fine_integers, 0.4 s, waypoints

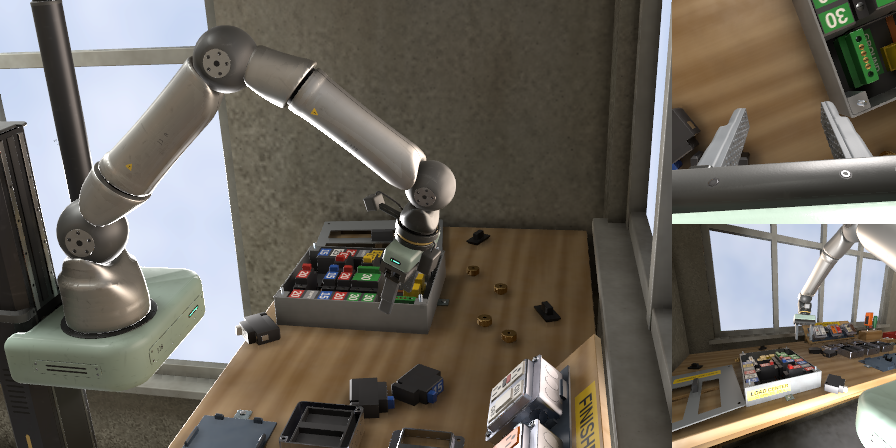R 537 89 114, -30 19 -93, 31 95 9, 64. Camera 779 -1079 703, -26 90 -36, 97 25 -7
53683,8895,11437,-4139,-27665,-2062,6406

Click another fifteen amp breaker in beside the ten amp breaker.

61834,-3569,5346,-5706,-25648,-1493,6406
